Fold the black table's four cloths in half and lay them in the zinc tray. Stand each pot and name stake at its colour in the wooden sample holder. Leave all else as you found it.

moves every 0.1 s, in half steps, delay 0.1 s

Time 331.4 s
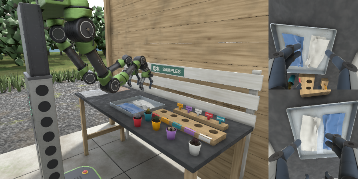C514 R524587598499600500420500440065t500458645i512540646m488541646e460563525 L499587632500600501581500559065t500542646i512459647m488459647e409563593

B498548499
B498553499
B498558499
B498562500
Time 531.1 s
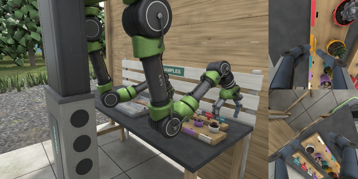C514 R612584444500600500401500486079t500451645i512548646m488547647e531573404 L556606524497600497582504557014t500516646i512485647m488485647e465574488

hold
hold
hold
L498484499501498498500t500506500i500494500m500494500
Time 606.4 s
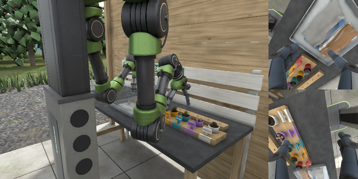C514 R559578465499600500410500457126t500425645i512574646m488574646e513576397 L505583577501600500532500595079t500549645i512453647m488452647e458573500

hold
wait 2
L499510502500498500500t500491500i500507499m500508499
L500522506500496500500t500487500i500511499m500511499
L499534510500494500500t500488500i500511500m500512500
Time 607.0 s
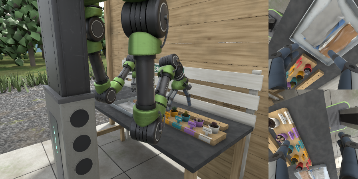C514 R559578464500600500410500457126t500425645i512574646m488574646e513576396 L505583578501600500532500595076t500547645i512454647m488454647e458573500

L499538515500494500500t500488500i500512500m500512500
L499542516500494500500t500488500i500512500m500512500
L501546517500494500500t500488500i500512500m500512500
L501550517500492500500t500488500i500512500m500512500
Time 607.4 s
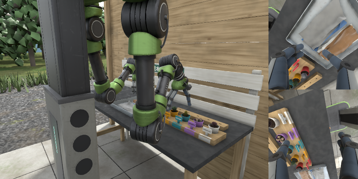C514 R559578464500600500410500457126t500425645i512574646m488574646e513576396 L505590580500600500528500596046t500531645i512468647m488469646e457573499

L500552519502492501500t500490500i500512500m500512500
L500554519502492501500t500498500i500502500m500502500
L500554519502492501500t500493498i500505499m500505499
L501554517500492500500t500499500i500501500m500501500
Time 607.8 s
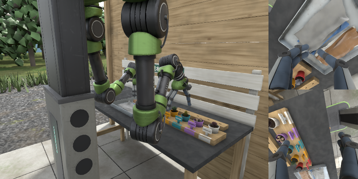C514 R559578464500600500410500457126t500425645i512574646m488574646e513576396 L505599584500600500524500597021t500519645i512481647m488481647e457574499

L501554517500492500500t500495499i500505499m500505499
L500554513t500500501i500502500m500502500
L501552511502496501500t500498500i500502500
L500550506502496501500t500493498i500505499m500505499
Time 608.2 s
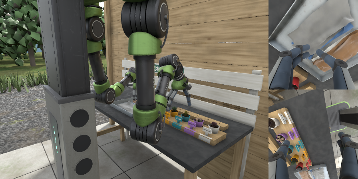C514 R559578464500600500410500457126t500425645i512574646m488574646e513576396 L505608587500600499520501598015t500516645i512483646m488484646e457574499

L500546506t500499500i500501500m500501500
L499542502t500503501m500500501
L500536500501498498500i500498501m500498501
L501524498t500503501
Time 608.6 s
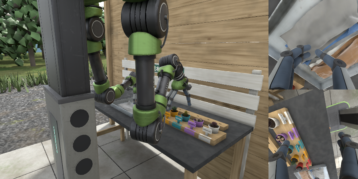C514 R559578464500600500410500457126t500425645i512574646m488574646e513576396 L505617588499600500518500598011t500514645i512485646m488485646e456574499

hold
hold
hold
hold
L498502499
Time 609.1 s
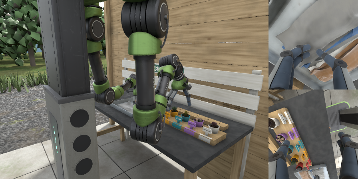C514 R559578464500600500410500457126t500425645i512574646m488574646e513576396 L506620588500600500517500598016t500517646i512484647m488484647e456574498

L498506499
hold
L499504497
hold
